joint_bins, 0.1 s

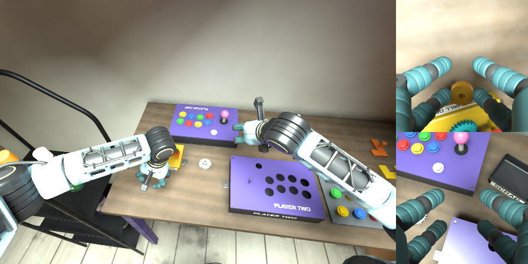R joints 17 49 -30 132 25 -81 136, 492 -209 218, 65 4 -75, 6 -100 0, 33, tips 19 -25 131, 19 24 131, -19 24 131, -19 -24 131. L joints 60 25 -86 94 54 -97 -42, 432 113 78, 3 28 -96, 37 89 27, 19, tips 18 17 131, 19 -18 131, -19 -19 132, -19 19 131. Torso joints 786. Base. Head -7 50. Camera 130 -10 681, 63 -8 -77, -12 -99 0

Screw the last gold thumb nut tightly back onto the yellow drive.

128 128 128 128 128 128 128 75 128 128 128 128 128 128 128 128 128 128 128 128 123 131 140 129 132 131 162 43 128 128 128 128 128 128 128 128 128 128 128 128 128 128 128 128 128 128
